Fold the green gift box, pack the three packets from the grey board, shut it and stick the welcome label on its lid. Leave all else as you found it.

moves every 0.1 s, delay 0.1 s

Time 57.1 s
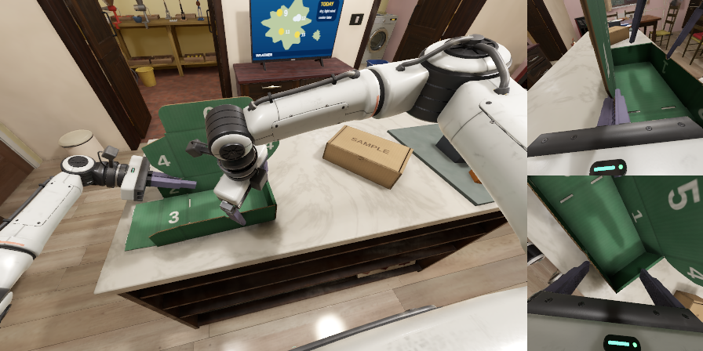C546 R496607326505596529544472585120e566528316 L451614347588543522525500403003e401582258 E486546

R491500496502496509500
R495501497500495505500
R499503497498493502500
R500505496496489500460
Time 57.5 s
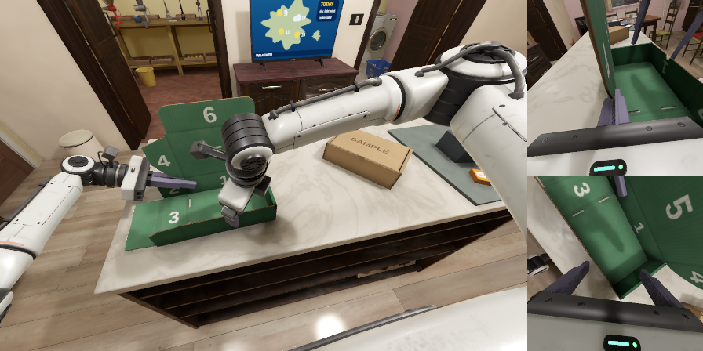C546 R492607324491594532542475587120e571530315 L451614347588543522524500403003e401582258 E486546

R502507496495486499460
R503508495494484499460
R504509495494483499500
R504509495494482500500e513503498
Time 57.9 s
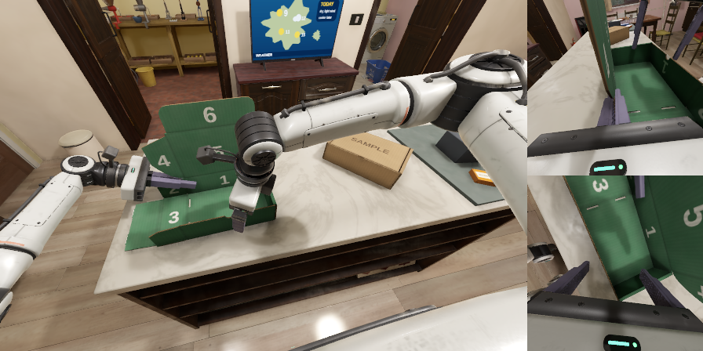C546 R493610322486596523524481595120e576532315 L451615347588543522525500403003e401582258 E486546

R505509495494482500460e511504498
R505508495494483499460
R504509494493483499460
R504508494494483499460
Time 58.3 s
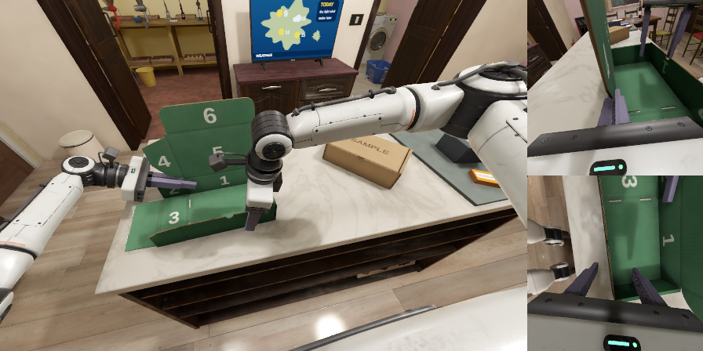C546 R495614320482598509498490599080e581535314 L451615347588543522525500403003e401582258 E486546

R504507496495486500460
R503505497496490500460 L500500500501500500539
R501502499498495500460
R500500500500498500460
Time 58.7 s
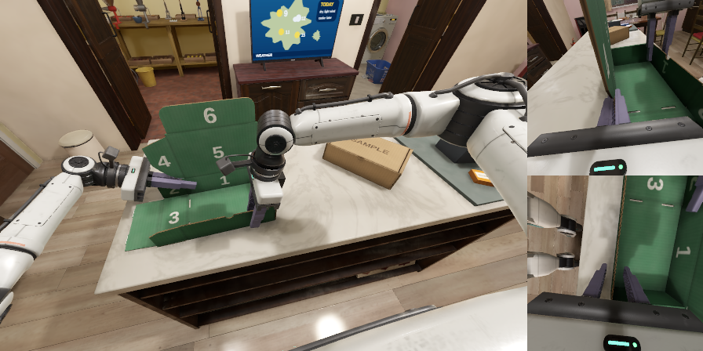C546 R496617318482598497477498597040e583539314 L451615347588543522524500403003e401582258 E486546

hold
hold
hold
R500500500
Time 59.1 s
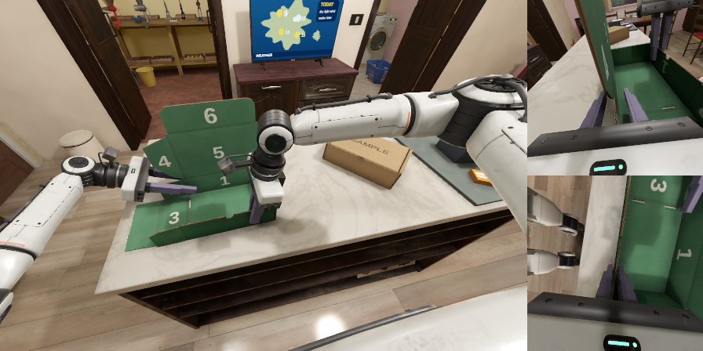C546 R496617318482598497475498597003e583539314 L451615347588543522524501403042e401582258 E486546

hold
L498500499
L485500495498500504500
L472499491497500508500
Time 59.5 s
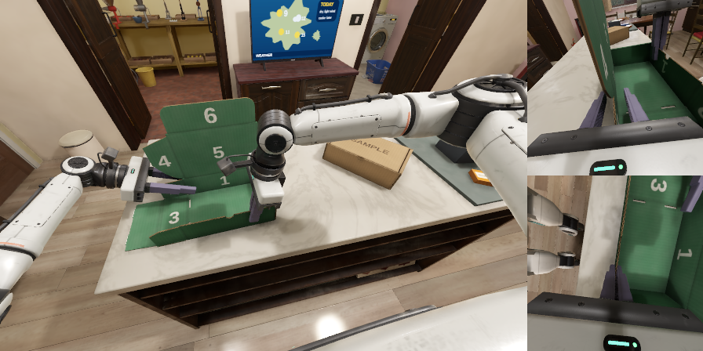C546 R496617318482598497475499597003e583539314 L450615347587543522524501403042e401582257 E486546

L469499490495500513500
L473500490494500516500
L476500490494501517500
L477499489494501515500
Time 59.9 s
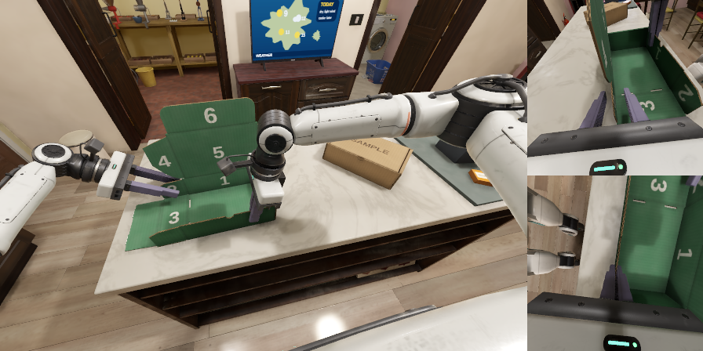C546 R496617318482598497475499597003e583539314 L438615343577561519525499403042e395577256 E486546

L483499489496500509500
L490500489498500504500e490495491
L496500488499498503500
L501500486498495506500
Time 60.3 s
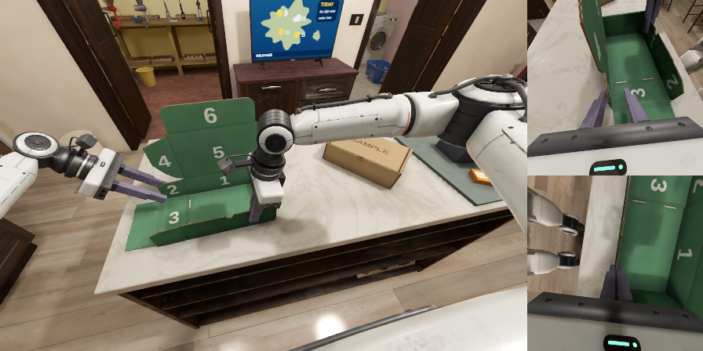C546 R497617318482598497475499597003e583539314 L431614338568571515525497403042e391573253 E486546

L507501483497492509500
L513502481496489511500
L518502481496487512500
L521503484496487512500
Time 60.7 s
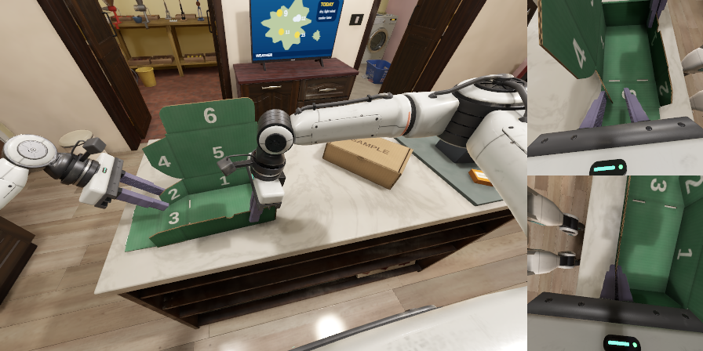C546 R497617318482598497475499597003e583539314 L435615331554581521539497408042e384573245 E486546

L525503488497486511500
L528503492497485511500
L532503498497484509500
L534502506498483507500
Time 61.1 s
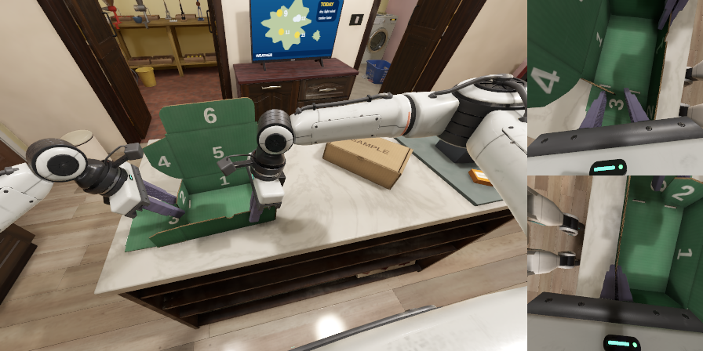C546 R497617318482598497475499597003e583539314 L446616326533590527559503419042e384572244 E486546

L534502515499483506500
L532502522499482506500
R500500500500500500500 L526502529499482505500
L519502531500483504500
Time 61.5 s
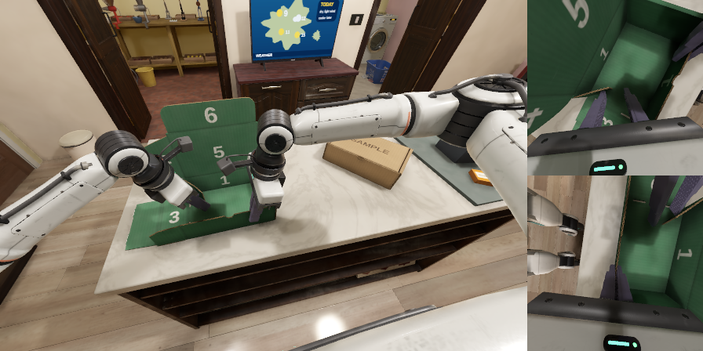C546 R497617318482598497476498597003e583539314 L460617333516593532578508437042e395574258 E486546

L511502520500489503500
hold
hold
L499500500
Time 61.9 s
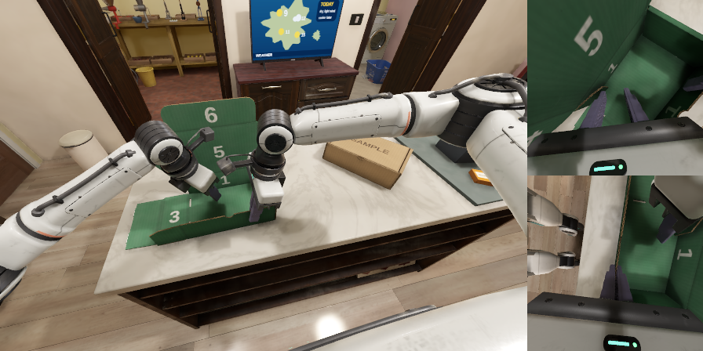C546 R497617318482598497476498597003e583539314 L464618340508594533585511448041e405573267 E486546

L499497500
L500484495500501499500
L500468490500502499500
L500461488500503499500
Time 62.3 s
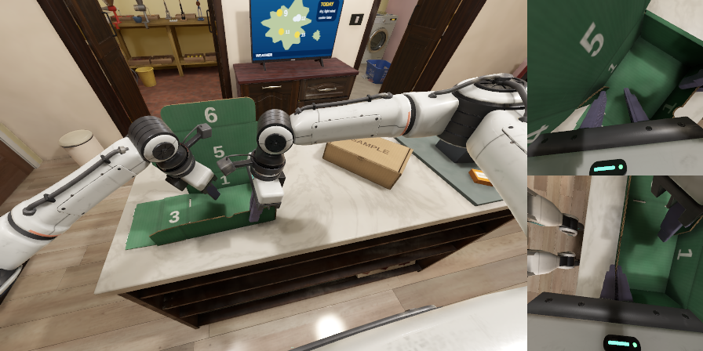C546 R497617318482598497476499597003e583539314 L464613339510594534584510447041e405572267 E486546

L499463485
L488475473497497498500e484489492
L476487460495491497500
L469496455494488496500
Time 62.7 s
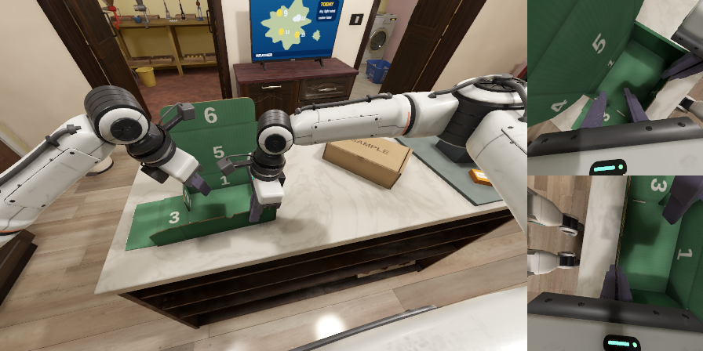C546 R496617318482598497475499597003e582539314 L460600329511594532586507449042e400567266 E486546

L468500454493487496500e466493467
L468502454493487496500e465489462
L469502454493488496500
L471503457494489496500
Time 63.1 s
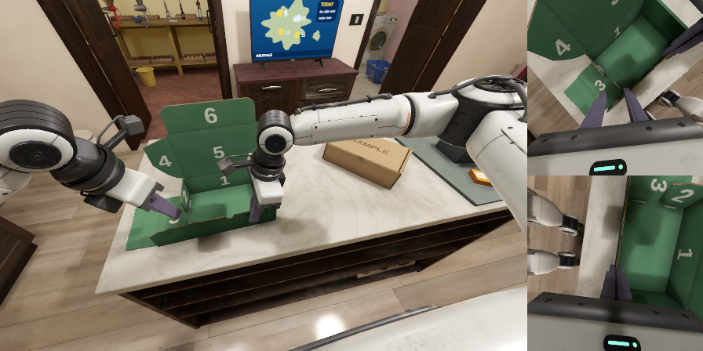C546 R497617318482598497475499597003e583539314 L447599309511596526594498465042e386565252 E486546

L475504464494490497500
L483506476495493498500
L491509488497496499500
L496517496
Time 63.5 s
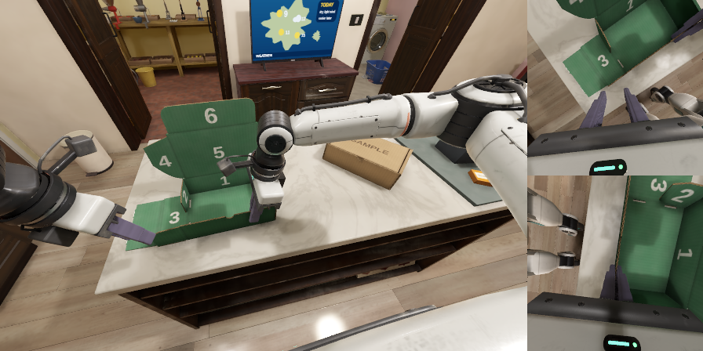C546 R497617318482598497475499597003e583539314 L437601296512597522597492478042e377564236 E486546

L497525499
L497534502
L497538505
L497528506
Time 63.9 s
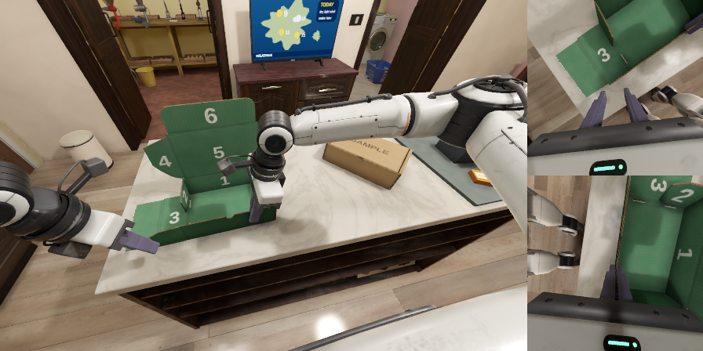C546 R497617318482598497475499597003e583539314 L436613296512597521597492479042e376567232 E486546

L497513507
L494504513500499500500
L492502520498497500500
L494502531496492501500
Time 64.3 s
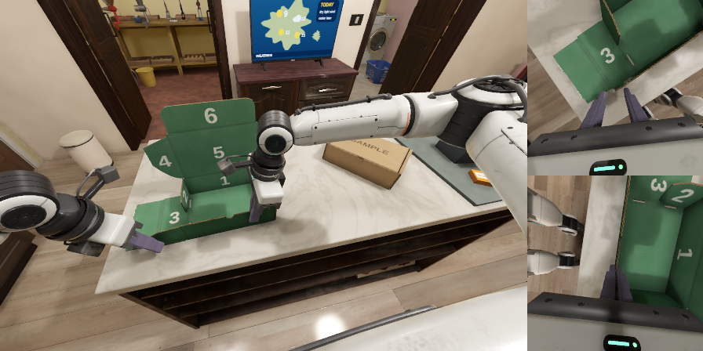C546 R497617318482598497475499597003e583539314 L434619301512597520598492480042e377569231 E486546

L500503539494488502500
L513503539493487502500
L526502532493487501500
L537499520492486500500
